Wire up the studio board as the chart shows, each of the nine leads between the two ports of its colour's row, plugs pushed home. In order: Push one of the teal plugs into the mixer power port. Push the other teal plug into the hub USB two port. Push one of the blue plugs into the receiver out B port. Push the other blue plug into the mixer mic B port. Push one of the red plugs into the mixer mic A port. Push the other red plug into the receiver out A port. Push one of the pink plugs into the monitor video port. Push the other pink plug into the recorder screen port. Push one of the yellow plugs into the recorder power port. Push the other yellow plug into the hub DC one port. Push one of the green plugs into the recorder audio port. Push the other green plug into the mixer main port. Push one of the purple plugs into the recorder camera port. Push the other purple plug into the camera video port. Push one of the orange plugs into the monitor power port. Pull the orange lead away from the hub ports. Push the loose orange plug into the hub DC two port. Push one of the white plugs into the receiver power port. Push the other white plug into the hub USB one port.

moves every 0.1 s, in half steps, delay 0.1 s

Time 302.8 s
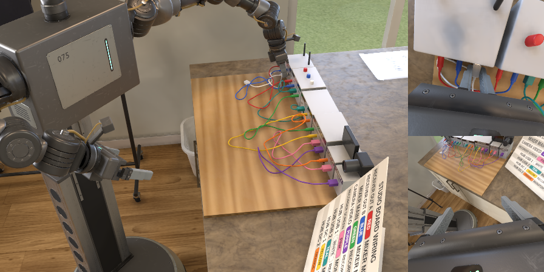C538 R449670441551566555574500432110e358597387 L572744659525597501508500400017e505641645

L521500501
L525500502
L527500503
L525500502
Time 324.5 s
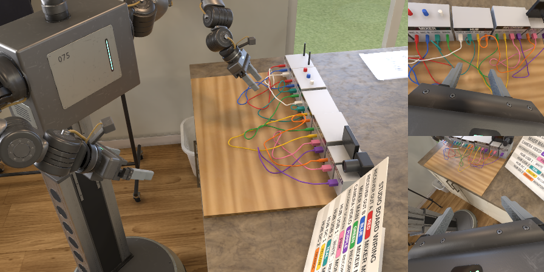C538 R450671442551566555574500432110e358597387 L537714594562577486478500403060e482627660

done
